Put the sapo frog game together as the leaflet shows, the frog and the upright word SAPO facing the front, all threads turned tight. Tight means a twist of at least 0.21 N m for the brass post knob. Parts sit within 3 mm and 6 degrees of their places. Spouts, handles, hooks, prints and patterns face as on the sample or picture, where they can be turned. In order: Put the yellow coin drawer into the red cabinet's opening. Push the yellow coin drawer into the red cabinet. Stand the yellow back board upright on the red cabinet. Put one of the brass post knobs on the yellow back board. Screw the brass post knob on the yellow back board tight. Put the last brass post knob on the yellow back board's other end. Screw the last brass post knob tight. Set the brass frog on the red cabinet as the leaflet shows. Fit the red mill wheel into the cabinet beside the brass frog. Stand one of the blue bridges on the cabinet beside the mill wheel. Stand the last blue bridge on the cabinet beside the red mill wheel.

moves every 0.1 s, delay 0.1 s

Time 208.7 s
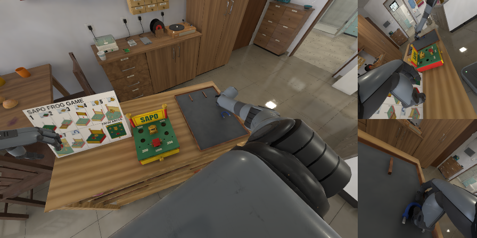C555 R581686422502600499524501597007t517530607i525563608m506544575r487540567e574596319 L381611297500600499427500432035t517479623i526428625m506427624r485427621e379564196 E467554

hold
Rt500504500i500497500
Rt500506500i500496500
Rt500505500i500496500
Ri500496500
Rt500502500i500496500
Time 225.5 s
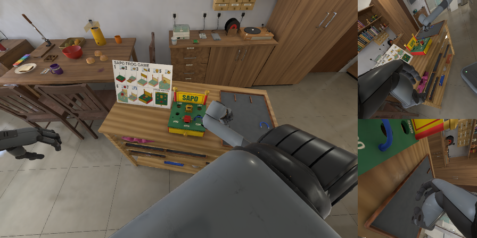C555 R577660356552577464528524593007t517530608i525563609m506544575r487541566e590608274 L381611297500600499427500432035t517479623i526428625m506427624r485427621e379564196 E467554

R562509519496499521500
R562508518501498520500
R561507517507496519500
R561508515512496518500
R561509514516496516500
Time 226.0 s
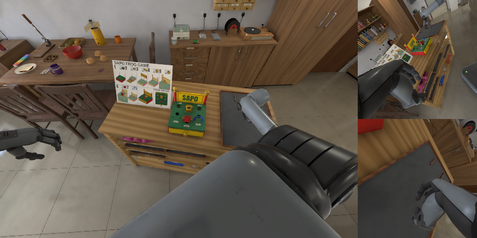C555 R609665366521589460513538592007t517530608i525563609m506544575r487541566e597601275 L381611297500600499427500432035t517479623i526428625m506427624r485427621e379564196 E467554

R557510513520497512500
R553512512521498509500
R542514509518499505500
R530515507514500502500
R516513504508500501500
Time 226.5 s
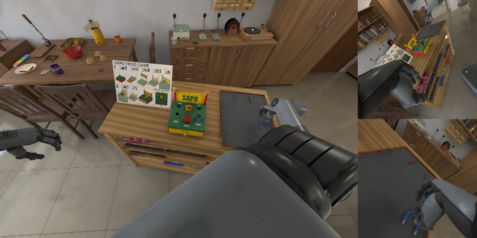C555 R638672374501600493503507600007t517530608i525563609m506544575r487541566e599599278 L381611297500600499427500432035t517479623i526428625m506427624r485427621e379564197 E467554

R506510501
R501505500
R500502499
hold
hold
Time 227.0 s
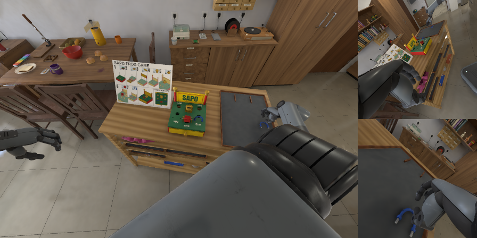C555 R643676375500600500502500600007t517530608i525563609m506544575r487541566e598599282 L381611297500600499427500432035t517479623i526428625m506427624r485427621e379564196 E467554

hold
R500504500
R500508499
R501513499
R501517498499500500500
R501514499
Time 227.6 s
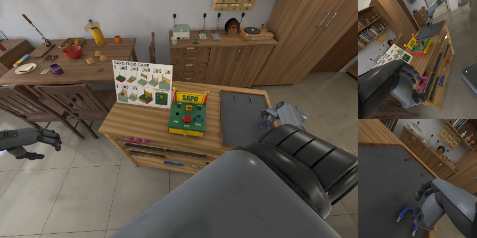C555 R643679375500600500502500600007t517530608i525563609m506544575r487541566e597600284 L381611297500600499427500432035t517479623i526428625m506427624r485427621e379564197 E467554

R501510499499500499500
hold
R500501499
hold
hold
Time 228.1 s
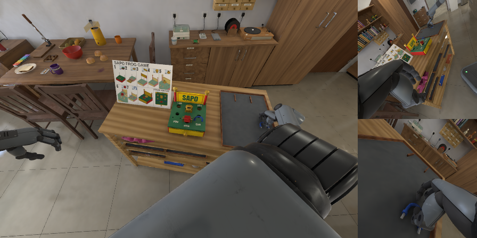C555 R643684374501600498502502600007t517530608i525563609m506544575r487541566e595600287 L381611297500600499427500432035t517479623i526428625m506427624r485427621e379564196 E467554

hold
R500502500
R500504500
R500505501
R500505501
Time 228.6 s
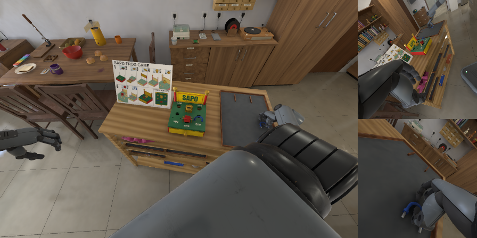C555 R643685374501600498502502600007t517530608i525563609m506544575r487541566e595600287 L381611297500600499427500432035t517479623i526428625m506427624r485427621e379564196 E467554

R500505500
R500500500
hold
hold
hold
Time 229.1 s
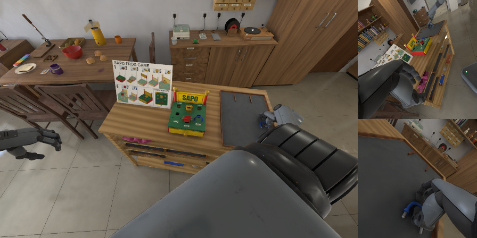C555 R643686374501600498502502600007t517530608i525562609m506544575r487541566e595600289 L381611297500600499427500432035t517479623i526428625m506427624r485427621e379564196 E467554

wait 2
Rt500503500i500497500
Rt500505500i500495500
R500501500
Rt500503500i500495500
R500501499t500502500i500495500
Rt500502500i500495500
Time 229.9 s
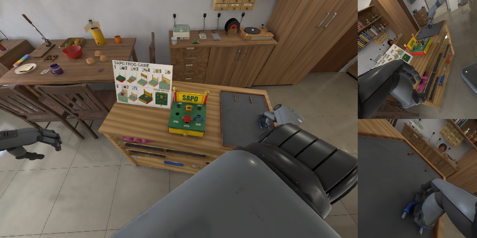C555 R643686375501600498502502600000t517535607i525557609m506544575r487541566e595600289 L381611297500600499427500432035t517479623i526428625m506427624r485427621e379564197 E467554

R501502500t500498500i500499500
Rt501503498i500497498m500500499r500500499
Rm500500497r500500497
Rt501505498i500496498
R500501499t500503499i500497499m500500497r500500497
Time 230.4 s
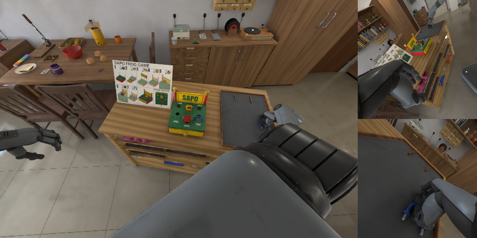C555 R643686375501600498502502600000t518536607i525554608m506544573r487541565e595600289 L381611297500600499427500432035t517479623i526428625m506427624r485427621e379564197 E467554

Rm500500498
R500502499
hold
hold
hold
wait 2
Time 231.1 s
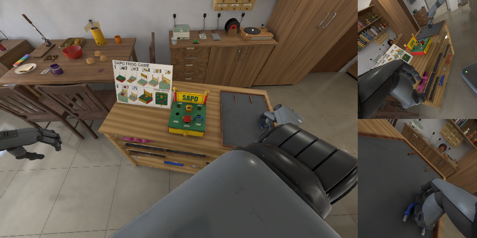C555 R643686374501600499502501600000t517536607i525554608m506544570r487541562e595600289 L381611297500600499427500432035t517479623i526428625m506427624r485427621e379564197 E467554

R500500500
R500498500
R500493500
R499487501t501504499
R496479500498500500500t501505499i499496498m500500499
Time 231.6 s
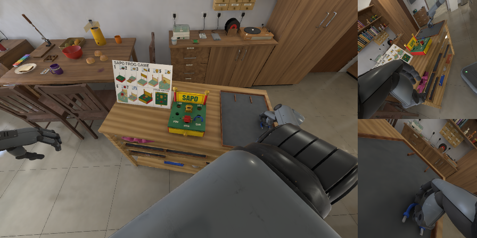C555 R643684374501600498502502600000t517536607i525554609m506544570r487541562e595600287 L381611297500600499427500432035t517479623i526428625m506427624r485427621e379564196 E467554

R492471500496500499500i500495497r500501499
R485463501492501497500t502506498i500494497m500500498r500501498
R477457503489502496500t502507497i500493496m500500498
R470452504486503493500
R466451504485504491500t502508496i499492495m500500498r500500498
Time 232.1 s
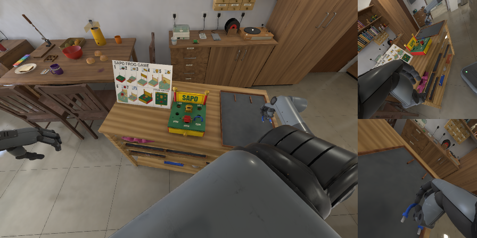C555 R635665375506599484505515599000t517536608i525554609m506544568r487542561e600598278 L381611297500600499427500432035t517479623i526428625m506427624r485427621e379564197 E467554

R464450504486504490500
R464449503487504488500t502510495i499491494m500500498
R464449502490505486500
R463450502494504485500i499490494m500501498r500501499
R460456502497503484500
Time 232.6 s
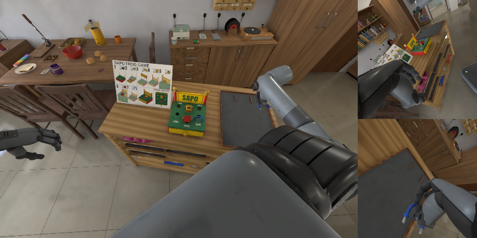C555 R617637376526589463520533592000t516537607i525554609m506544565r487542559e605590281 L381611297500600499427500432035t517479623i526428625m506427624r485427621e379564196 E467554

R457462502499503483500
R450472502503502482500t503510495i499489493m500500499r500501498
R445483501506501483500
R441491501510500484500
R438497500513499485500
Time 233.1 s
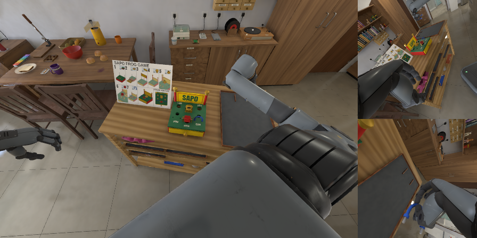C555 R591620377552578466532518593000t516537607i525554609m506545564r486543556e604586292 L381611297500600499427500432035t517479623i526428625m506427624r485427621e379564196 E467554

R437500500516497486500
R437501500519495488500
R437502499521493490500
R438503498523491493500
R440504498525488495500
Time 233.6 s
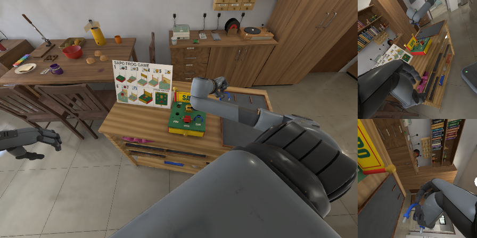C555 R557620378572569499524476594000t516537607i525554609m506545564r486543556e593591305 L381611297500600499427500432035t517479623i526428625m506427624r485427621e379564196 E467554

R440507498526486497500e473523505
R443512498527484501500e472533490
R446518498527483503500e473537477
R449525497527481505500e478529478
R452530497526479507500
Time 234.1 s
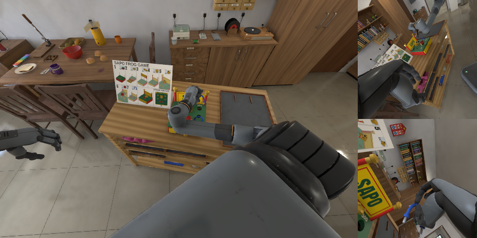C555 R521626379562553558498427568000t516537607i525553609m506545564r486543556e576608303 L381611297500600499427500432035t517479623i526428625m506427624r485427621e379564197 E467554

R457533499525477509500
R460533501523477510500
R466534501519479509500
R473533501515481508500
R482530501509487506500
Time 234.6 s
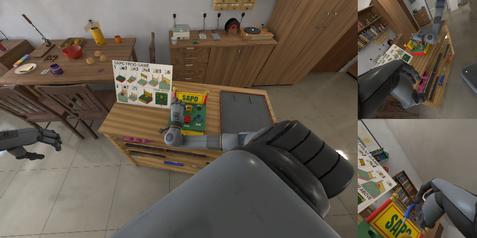C555 R498642380523527593492405530000t516537607i525553609m506545564r486543556e565612304 L381611297500600499427500432035t517479623i526428625m506427624r485427621e379564196 E467554

R490524501505493504500
R496517500502496502500
R500510500
R502506500
R501502500
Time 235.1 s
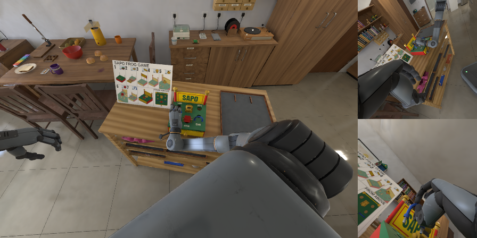C555 R495650380515523596493403524000t516537607i525553609m506545564r486543556e560614304 L381611297500600499427500432035t517479623i526428625m506427624r485427621e379564196 E467554

hold
hold
R501501500498502502500
R501502499495504504500t504510495
R500502498493505506500
R501502498493506507500
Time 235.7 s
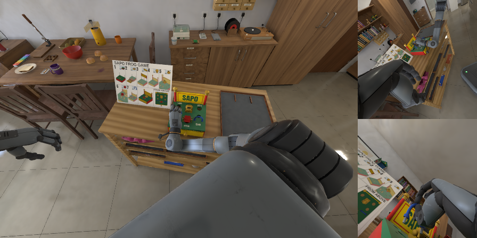C555 R496651380517528595497404528000t516537607i525553609m506545564r486543556e559615303 L381611297500600499427500432035t517479623i526428625m506427624r485427621e379564196 E467554

R501502498493506506500
R500502498495505505500
R500501499
hold
hold
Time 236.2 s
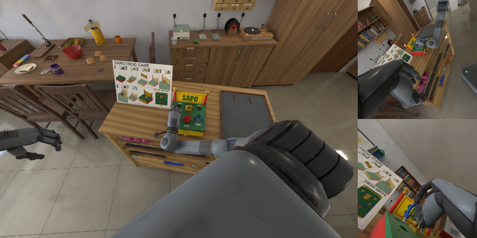C555 R496653379522539589509408538000t516537607i525553609m506545564r486543556e558616300 L381611297500600499427500432035t517479623i526428625m506427624r485427621e379564197 E467554

hold
R500502500499500500500
R500504500
R500505500
R500504500500500501500
R500504500
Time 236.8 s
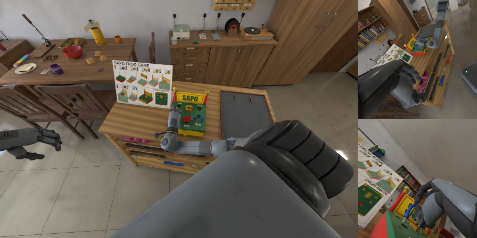C555 R496654379522539589509408538000t516537607i525553609m506545564r486543556e557617300 L381611297500600499427500432035t517479623i526428625m506427624r485427621e379564196 E467554

R500504500
R500503499
R500503499
R500503499
R500503498
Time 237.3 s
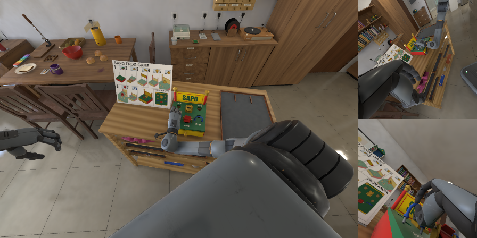C555 R496656379522540589510408538000t516537607i525553609m506545564r486543556e556617299 L381611297500600499427500432035t517479623i526428625m506427624r485427621e379564196 E467554

R500503498499500500500
R500502497498500500500
R499501496
R500502496498500500500
R500502496
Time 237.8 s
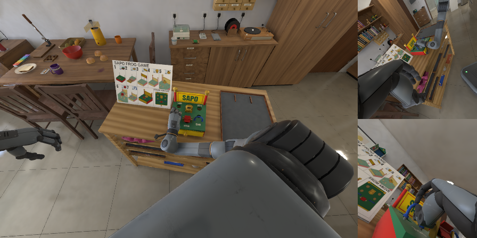C555 R496658377522541588510409540000t516537607i524553609m506545564r486543556e556618298 L381611297500600499427500432035t517479623i526428625m506427624r485427621e379564196 E467554

R500502497498500500500
R499502497498500501500
R500500500500500500500
hold
hold
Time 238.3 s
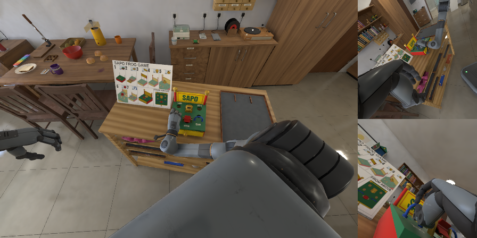C555 R495658376522543588510410542000t517537607i524553609m506545564r486543556e556618298 L381611297500600499427500432035t517479623i526428625m506427624r485427621e379564197 E467554

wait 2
Rt505510495i499489492
Rt504509496i499490493
Rt502504498i500495497
Rt499500500i500501500
Rt500499500
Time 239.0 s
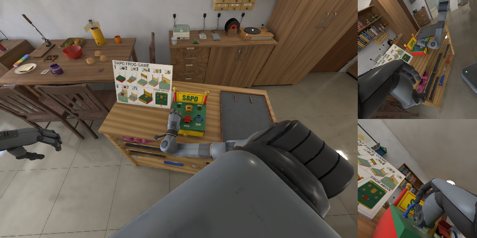C555 R495658376522543588510410542000t517537607i525554609m506545564r486543556e556618298 L381611297500600499427500432035t517479623i526428625m506427624r485427621e379564197 E467554

Rt500498500i500502500
Rt500497500i500502500
Rt500496500i500504500
Rt501496500i501507500m500499505r500498504
Ri501505500m500500506r500499505
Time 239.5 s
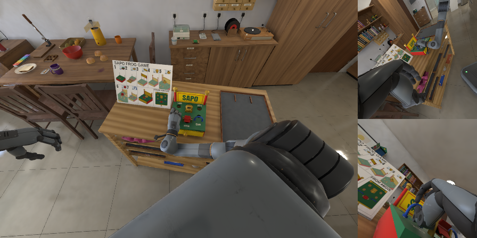C555 R495658376522543588510410542001t516534608i525557609m506545564r486543556e556618298 L381611297500600499427500432035t517479623i526428625m506427624r485427621e379564197 E467554

Rm500500506r500499505
Rm500500506r500499506
Rm500499505
Rr500499504
Rm500500502
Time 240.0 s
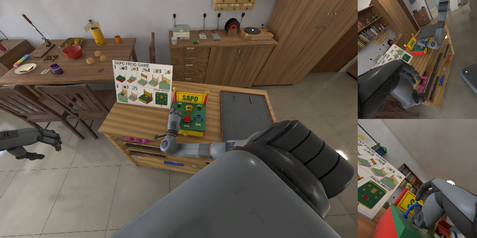C555 R495658376522543588510410542006t517531608i525562609m506544573r487541565e556618298 L381611297500600499427500432035t517479623i526428625m506427624r485427621e379564197 E467554

hold
R500499498
R499498496
R499497494
R498494492
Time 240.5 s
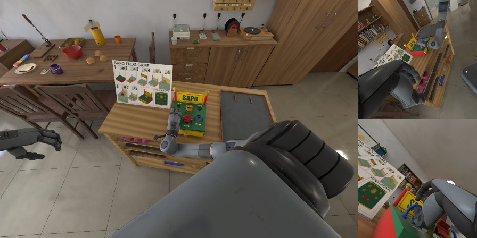C555 R495658375522543588510410542006t517531608i525562609m506544575r487540566e557618298 L381611297500600499427500432035t517479623i526428625m506427624r485427621e379564196 E467554

R498490490
R497486489
R498481488
R499476487
R501471484
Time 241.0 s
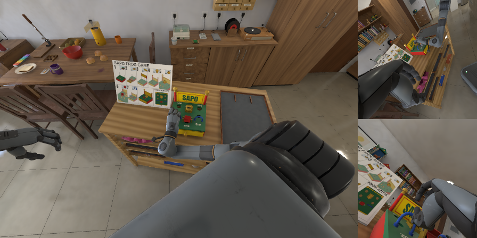C555 R494648368522543587510410542006t517531608i525562609m506544575r487540566e562617295 L381611297500600499427500432035t517479623i526428625m506427624r485427621e379564196 E467554

R505468480
R510465474
R514462468
R516463467e525496480
R516467471e521498476
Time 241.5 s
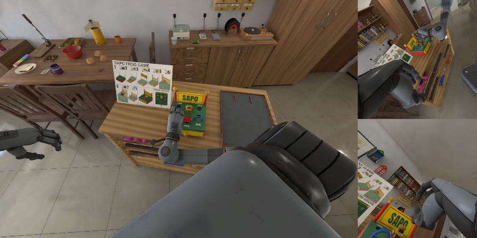C555 R500629353522544587511410543006t517531608i525562609m506544575r487540566e574615289 L381611297500600499427500432035t517479623i526428625m506427624r485427621e379564196 E467554

R511475478e514499476
R507484486e508500482
R504493493
R501498498
hold
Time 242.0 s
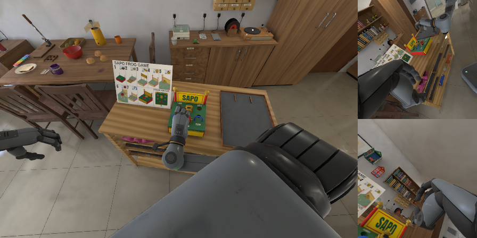C555 R504621347522544587511410542006t517531608i525562609m506544575r487540566e579614282 L381611297500600499427500432035t517479623i526428625m506427624r485427621e379564197 E467554

hold
hold
hold
hold
hold
hold
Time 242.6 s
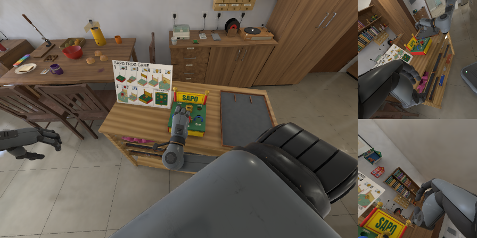C555 R503621347522543587511410542006t517531608i525562609m506544575r487540566e579615282 L381611297500600499427500432035t517479623i526428625m506427624r485427621e379564197 E467554

hold
hold
hold
hold
hold
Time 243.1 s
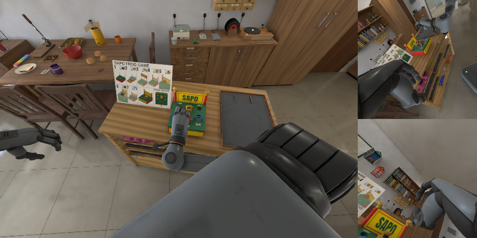C555 R503621347522543587511410542006t517531608i525562609m506544575r487540566e579615282 L381611297500600499427500432035t517479623i526428625m506427624r485427621e379564197 E467554

done
